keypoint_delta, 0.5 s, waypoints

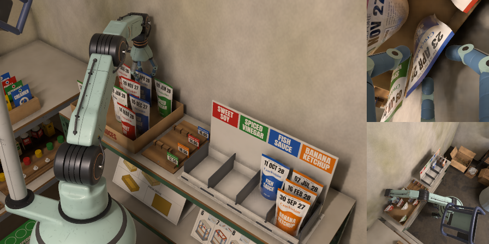R -182 982 1495, 0 100 2, 61 -2 80, 51, tips 0 -34 147, 29 17 147, -29 17 147. Base. Camera 1146, 0 64 77, 100 1 0

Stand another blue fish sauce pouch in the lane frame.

R500542500512501517488501485t500510500i490494500m509494500 B500500500
